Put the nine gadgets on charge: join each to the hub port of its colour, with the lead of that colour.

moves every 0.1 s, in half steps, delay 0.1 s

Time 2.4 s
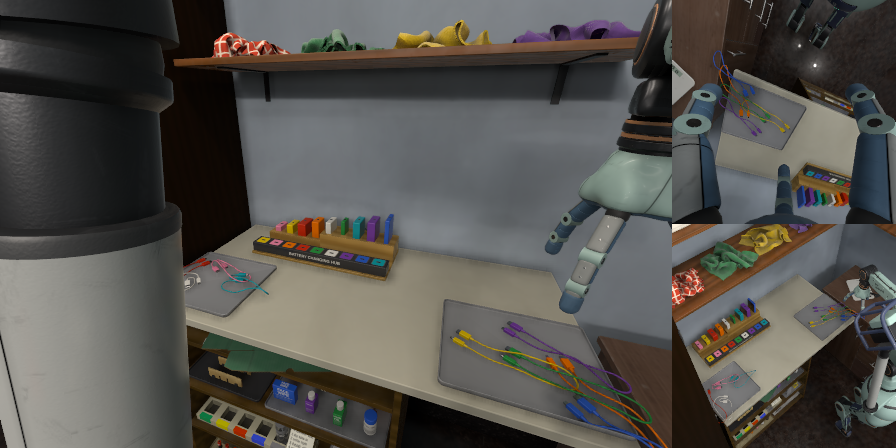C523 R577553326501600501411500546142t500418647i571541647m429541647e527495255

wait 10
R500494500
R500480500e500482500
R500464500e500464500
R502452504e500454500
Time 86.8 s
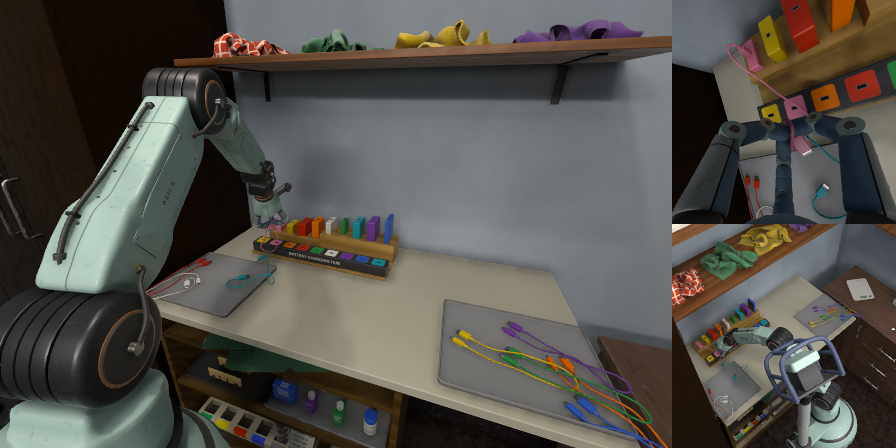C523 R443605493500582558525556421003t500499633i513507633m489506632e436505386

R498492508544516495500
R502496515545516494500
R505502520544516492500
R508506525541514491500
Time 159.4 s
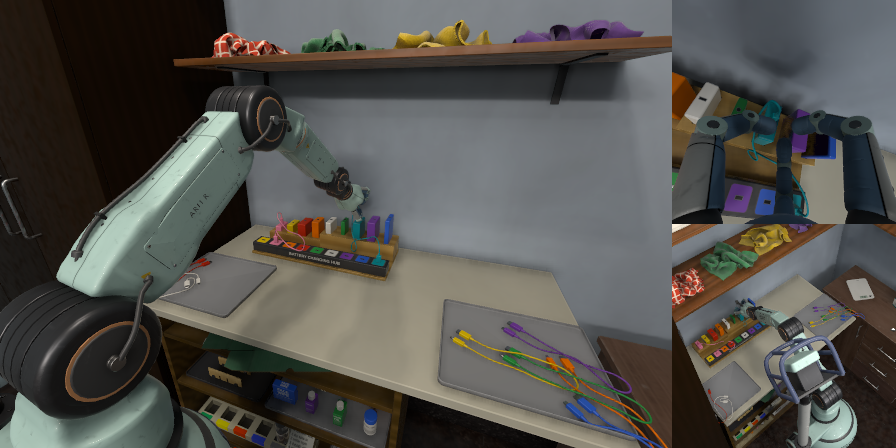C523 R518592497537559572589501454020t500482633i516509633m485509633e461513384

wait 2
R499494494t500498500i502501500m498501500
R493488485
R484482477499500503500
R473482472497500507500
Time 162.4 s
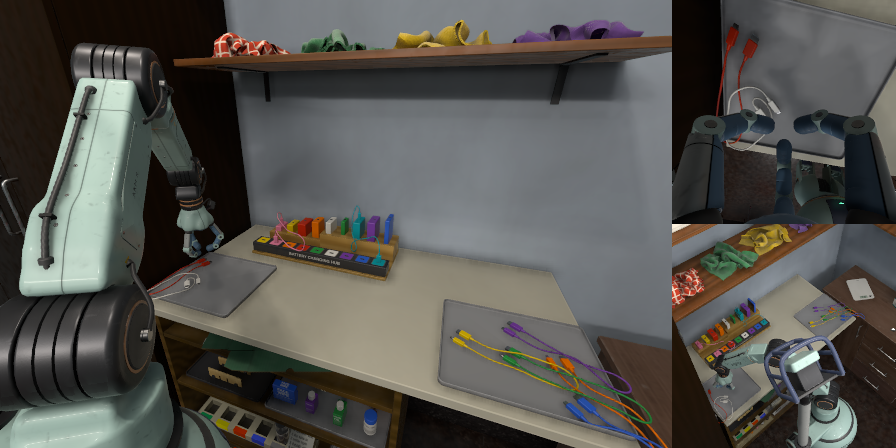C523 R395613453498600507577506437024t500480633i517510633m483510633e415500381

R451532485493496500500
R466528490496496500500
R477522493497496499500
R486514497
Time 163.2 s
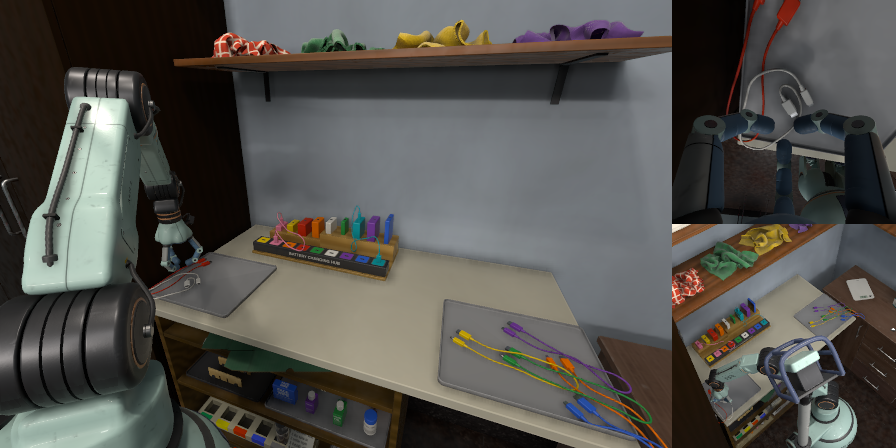C523 R381622449500600500580500440024t500480633i517510633m483510633e406507385

R499512503
R497526507
R496544512
R496556512500498500500
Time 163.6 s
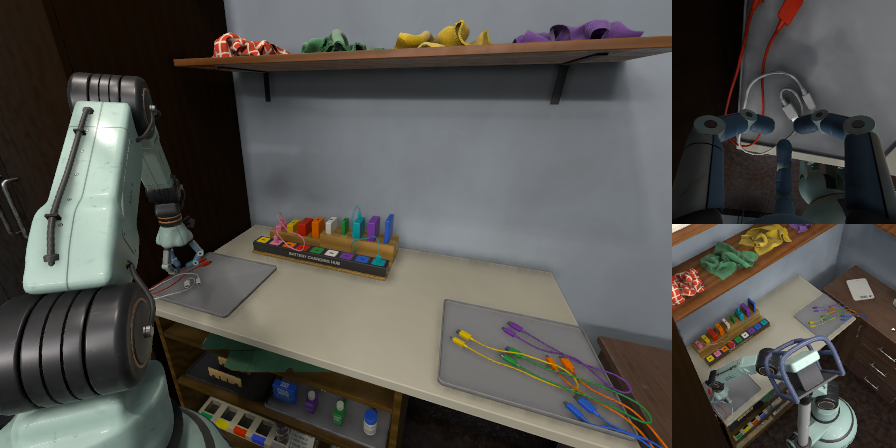C523 R381626450500600500580500440024t500480633i517510633m483510633e406509386

R496552509
R498540508
R498526504
R498514501
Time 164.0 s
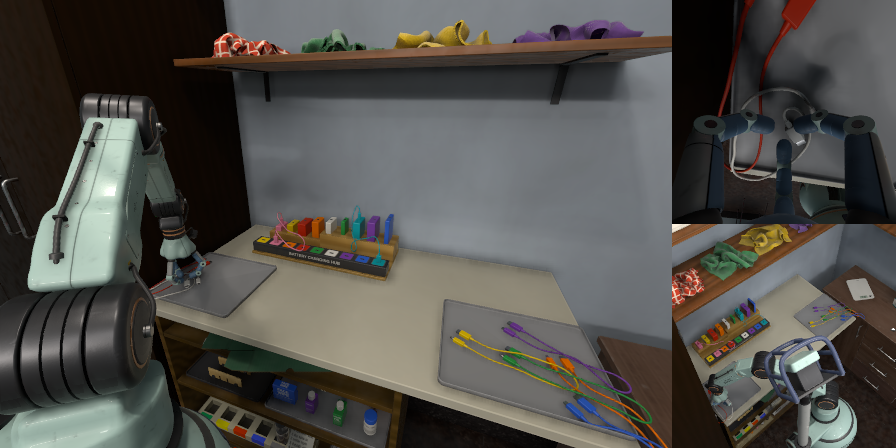C523 R380636452500600500581500441024t500480633i517510633m483510633e404516391

R500506500
hold
hold
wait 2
R500504500
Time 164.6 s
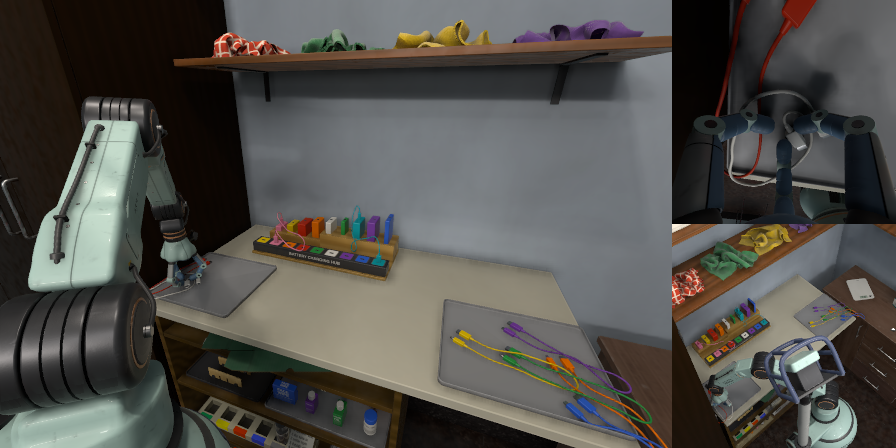C523 R380637452500600500581500441024t500480633i517510633m483510633e404517392

R500506500
R500506500
R500508500
R500500500
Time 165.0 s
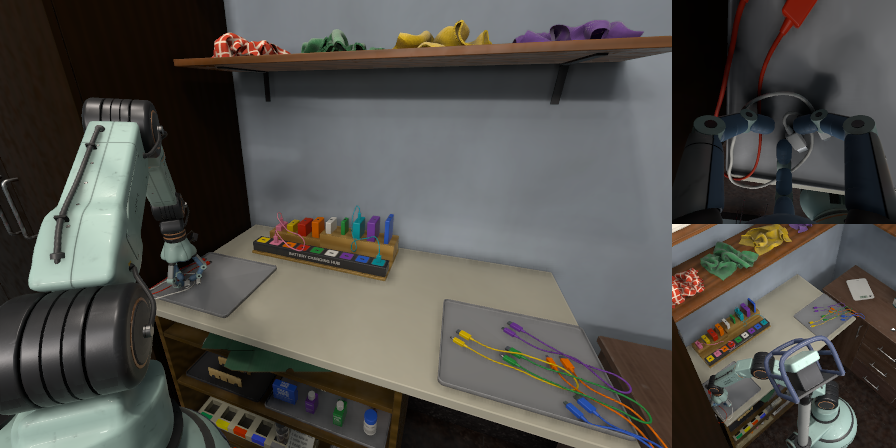C523 R380638452500600500581500441024t500480633i517510632m483510632e404518392

hold
hold
hold
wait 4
R500502500
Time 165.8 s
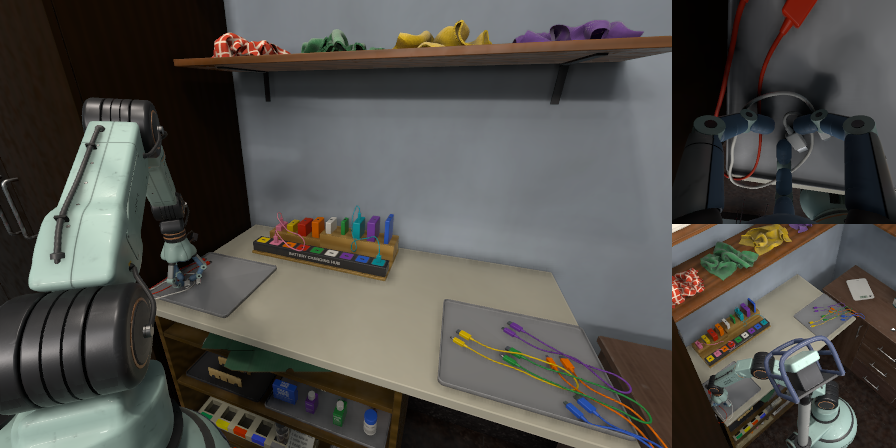C523 R380638452500600500581500441024t500480633i517510633m483510632e404518392

R500504500
R500506500
R500506500
R500500500i500500501
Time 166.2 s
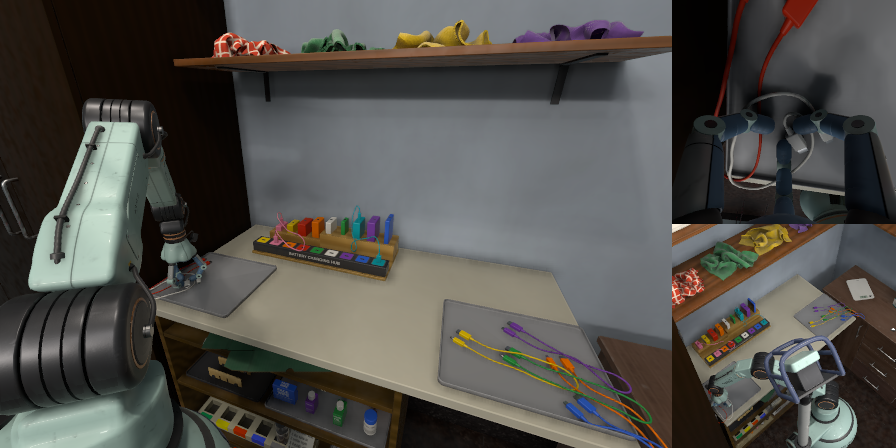C523 R380638452500600500581500441023t500480633i517510632m483510632e404518392

hold
hold
Ri500501500
hold
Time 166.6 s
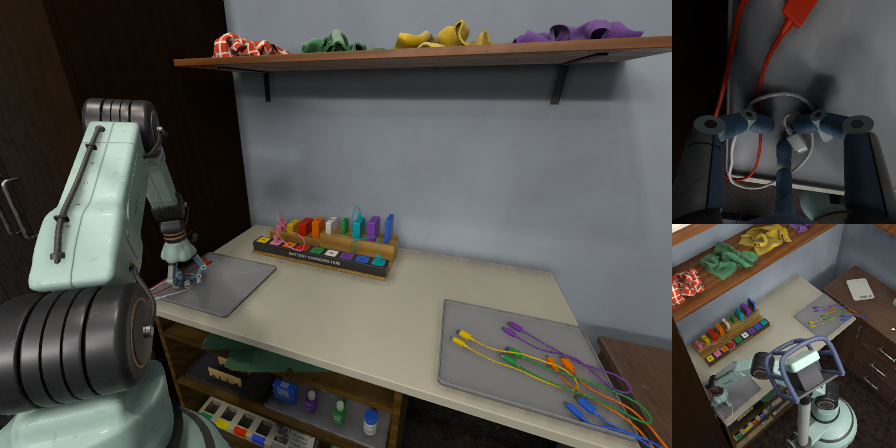C523 R380638452500600500581500441023t500480633i517509633m483510632e404518392

hold
hold
Rt500505500i496498500m504498500
hold
Rt500505500i496498500m504498500
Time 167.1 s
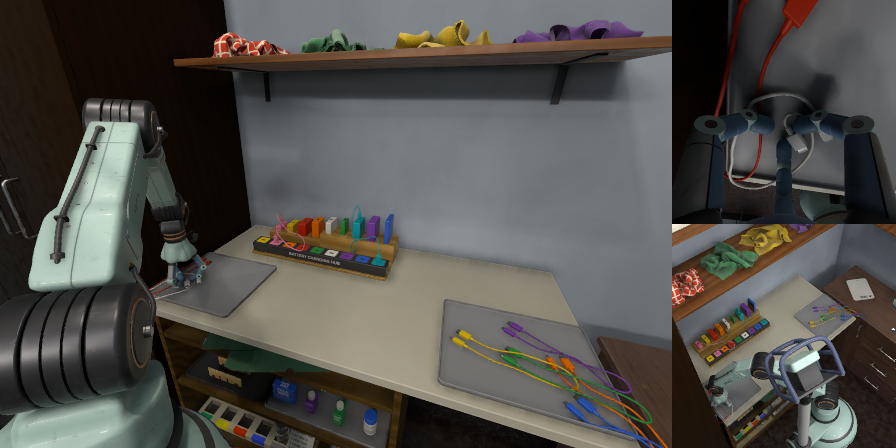C523 R380638452500600500581500441022t500481633i517510633m484510633e404518392

Rt500504500i500500499m499500500
Rt500504500i500501500
Rt500504500
Rt500504500
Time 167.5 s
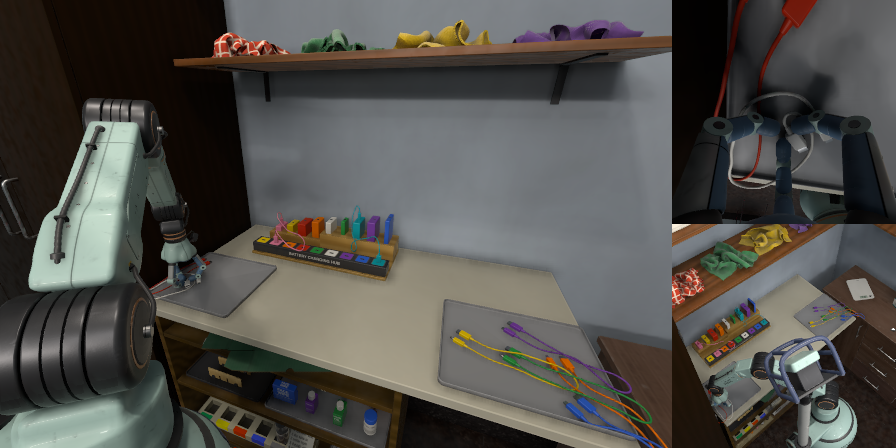C523 R380638452500600500581500441017t500487633i516509633m484509633e404518392

Rt500504500
Rt500505500
Rt500505500m501500500
Rt500505500
